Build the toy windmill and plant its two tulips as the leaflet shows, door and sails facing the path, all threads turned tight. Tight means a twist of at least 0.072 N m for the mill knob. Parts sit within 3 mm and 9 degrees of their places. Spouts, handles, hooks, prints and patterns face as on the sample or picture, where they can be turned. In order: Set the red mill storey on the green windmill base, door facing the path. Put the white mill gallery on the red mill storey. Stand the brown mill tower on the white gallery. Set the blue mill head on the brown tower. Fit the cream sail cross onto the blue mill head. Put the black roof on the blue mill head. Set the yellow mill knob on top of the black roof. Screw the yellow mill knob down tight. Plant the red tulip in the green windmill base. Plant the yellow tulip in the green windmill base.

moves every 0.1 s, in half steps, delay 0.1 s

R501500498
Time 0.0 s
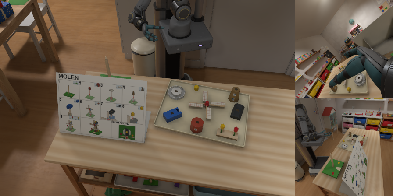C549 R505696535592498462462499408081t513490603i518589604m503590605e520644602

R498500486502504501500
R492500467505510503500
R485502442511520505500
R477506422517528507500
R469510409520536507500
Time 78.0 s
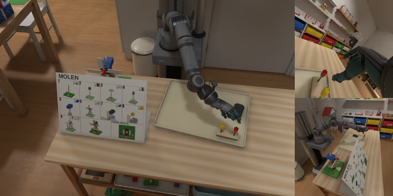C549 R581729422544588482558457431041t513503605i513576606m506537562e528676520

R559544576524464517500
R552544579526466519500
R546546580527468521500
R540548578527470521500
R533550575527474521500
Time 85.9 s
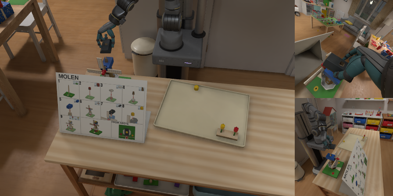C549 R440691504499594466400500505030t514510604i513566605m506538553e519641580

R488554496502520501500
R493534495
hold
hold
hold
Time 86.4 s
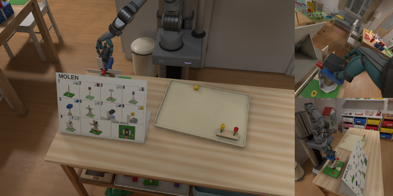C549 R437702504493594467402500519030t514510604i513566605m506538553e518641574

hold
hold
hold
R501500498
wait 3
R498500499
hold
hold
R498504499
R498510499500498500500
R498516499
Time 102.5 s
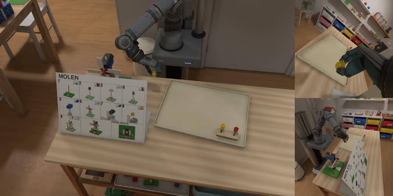C549 R492714482516599503590487459019t513523604i520554606m505554605e517655538

R388456526500516510500
R389458532499516512500e447506506
R389460539497518510500
R389462546497518510500e441502521
R391466553500520510500e441506521
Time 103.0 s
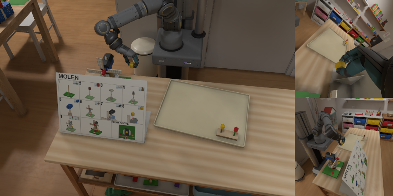C549 R469705488509600501586493449019t513523604i520554606m505554605e507657538

R393472554500520510500e439508528
R397482555500520510500
R406492549500518507500
R426502538501514506500
R445508525
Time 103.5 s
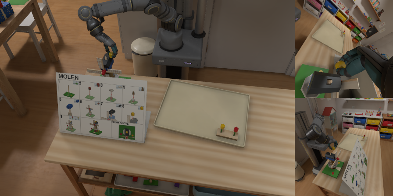C549 R443699501501600500577499436019t513523604i520554606m505554605e491661543

R469508512500504503500
hold
hold
hold
hold
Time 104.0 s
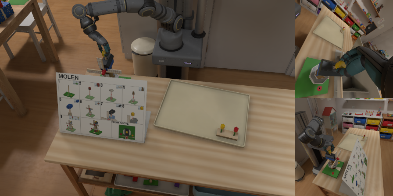C549 R437701504500600500575500434019t513523604i520554606m505554605e488662544

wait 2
R501502498
R503506500
R503510500
R503512500
R501512498
R500510500
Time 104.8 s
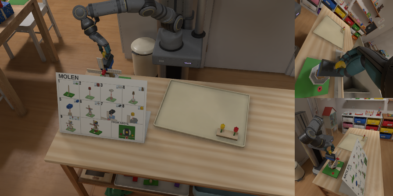C549 R438702504500600500575500434019t513523604i520554606m505554605e489662544

R500510500
hold
hold
hold
R500500500500514500500t502510498i499493498
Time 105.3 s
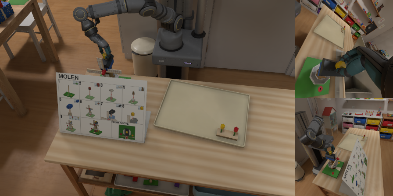C549 R438704504500600500575500434019t512523604i520554606m505554605e490662543

R500500500500534500500
R500500500500566500500t502511498
R500500500500594500500e576444525
R500500500500610500500
R500500500500616500500
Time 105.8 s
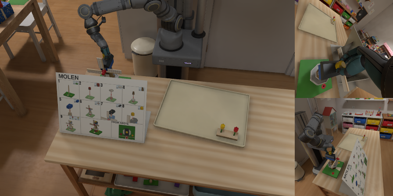C549 R437704503500600500547500412018t513523605i520554605m505554605e498655546

R500500500500618500500
R502500501500618500500e582458564
R502502501502618501500
R500504500502618501500e577492508
R500502500500618503500
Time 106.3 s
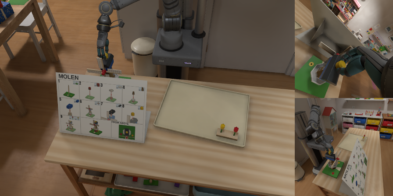C549 R438704504501600501457501410018t512524605i520555606m505555605e517644558

R501500498500618503500
R501496498500618503500
R500498497500618503500e569612358
R500498497502618501500
R500500497502618501500
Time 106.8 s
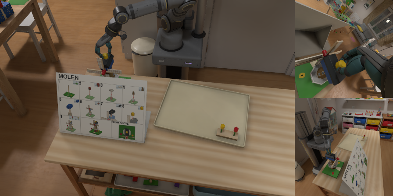C549 R438704504501600500402501481018t513524605i520555606m505554605e536657537

R500500497502618501500
R500500500502616501500
R500500500502602501500e425562457
R500500500500584500500t502507498i499494498m500497499
R498500499500560500500t501502500i500498500m500499500
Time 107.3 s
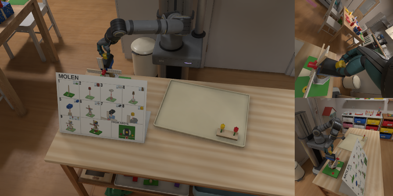C549 R438704504500600500425500566018t512524605i520555606m505554605e529678519

R500498500500538500500t500499500i500501500m500501500
R500498500500508500500t500499500i500502500m500502500
R500498500501476498500t500499500i500502500m500502500
R498498499500438497500t500498500i500502500m500503500
R500498500498406499500t500495500i500505500m500505500e580462525
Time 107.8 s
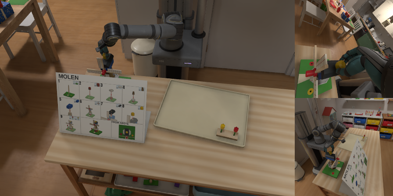C549 R438704504500600500442500581022t512522605i520557606m505556605e522681518

R499500502500388500500
R499500502500382503500
R499500502500382500500
R499500502500382500500i500500499
R497500500500384500500t501500499
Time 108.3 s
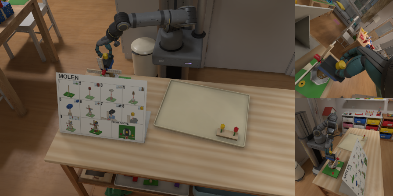C549 R438704504501600500401501511032t512517605i520562606m506561605e537666529

R497502500499384502500e436396631
R498502499500384500500
R498502499500386500500
R498494499499386502500e412480558
R497490500496388502500
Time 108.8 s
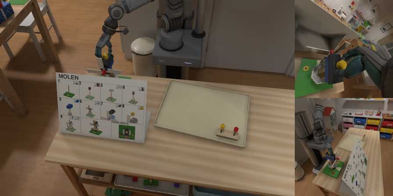C549 R438705504501600501431502428031t513517604i520561605m506561605e523645557

R498494499497386500500
R497500498498384499500
R498502499500380497500
R498504499500382497500
R500504500500394497500
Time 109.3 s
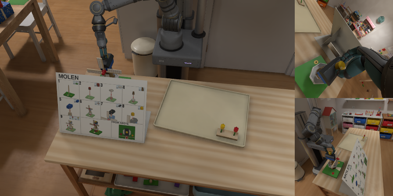C549 R437704504499600501515501401032t513517604i520561605m506561605e505650550

R500504500500412497500m500499500
R500502500500436500500t500504500i500496500m500495500
R500500500500456500500e467534484
R500500500500476500500i500496500m500495500
R500500500t500503500i500496500m500495500
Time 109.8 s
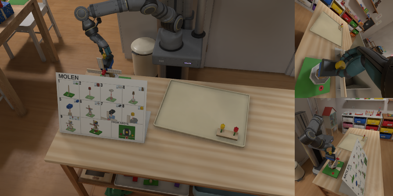C549 R437704504500600500572500430026t513520604i520559605m506557605e490661544

Rm500500501
R500500500500500500500t500503501i500496501m500501500
Rt500501500i499500500m500498499
R500500500t500504499i499499499m500495498
Rt500506498i499498498m500494498
R500498500500506500500t500507498i499496499m500494498
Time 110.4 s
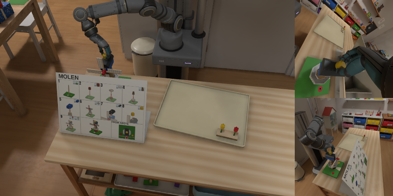C549 R437704504500600500575500434021t513522604i520556605m506555605e489662544

R499498502500518500500
R499496502500542500500
R500496500500574500500i500496499
R500496500500600500500t501508498i500495499m499494498
R502498501500612500500t501509498e593438539
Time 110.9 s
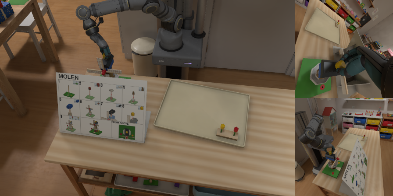C549 R437704503500600500550500413019t512523604i520555605m506554605e499654547

R500498503500616500500i499495499
R500498503500618500500t502510498m500495499
R502498501500618500500
R502500501502614501500e567474555
R500502500502612501500e570494508
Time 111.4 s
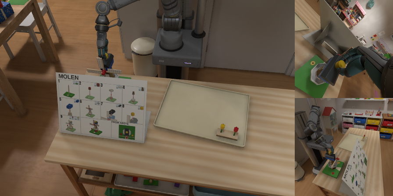C549 R437704504501600500469500405018t512524604i520555605m505553605e514645557

R501500498502614501500
R501498498500616503500
R502496497500618503500
R500496497500618503500
R500498497502618501500
